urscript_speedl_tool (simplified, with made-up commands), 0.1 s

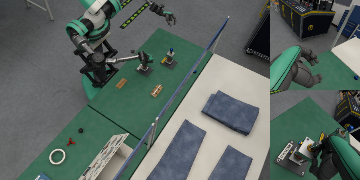R 118 1449 1213, -1 100 -1, 57 1 82, 0, tips 18 36 105, 19 56 107, 7 44 70, -10 40 62, -21 39 56. L 352 1304 1550, 42 67 -61, -82 -1 -58, 30, tips 15 -24 124, 24 -69 125, 6 -70 125, -10 -40 66, -21 -40 59. Base. Camera 1574, 1 84 55, 100 -2 0

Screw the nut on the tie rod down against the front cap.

right: speedl(in_tool([-0.005, -0.006, -0.002, 0.01, 0.00, 1.36]), a=5)
right: rq_move(255)
right: set_thumb([0.001, 0.013, -0.006])
right: set_index([0.000, -0.011, -0.002])
right: set_middle([0.000, 0.001, -0.017])
right: set_ring([0.001, -0.001, -0.017])
right: set_little([0.000, 0.000, 0.000])
left: speedl(in_tool([0.000, 0.000, 0.000, 0.00, 0.00, 0.00]), a=5)
left: rq_move(174)
left: set_thumb([0.000, 0.000, 0.000])
left: set_index([0.000, 0.000, 0.000])
left: set_middle([0.000, 0.000, 0.000])
left: set_ring([0.000, 0.000, 0.000])
left: set_little([0.000, 0.000, 0.000])
set_base([0.000, 0.000, 0.00])
